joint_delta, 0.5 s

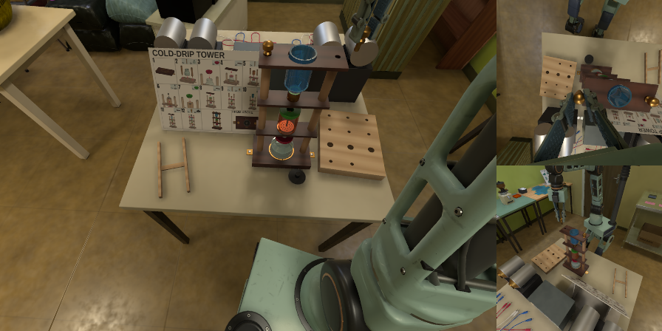R joints -20 13 -12 74 2 93 -28, 485 82 464, 0 -1 -100, -59 81 -1, 22. Torso joints 315. Base. Camera -16 156 695, 49 16 -86, 32 -95 0

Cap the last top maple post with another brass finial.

R477511513503503486544478 B500500500
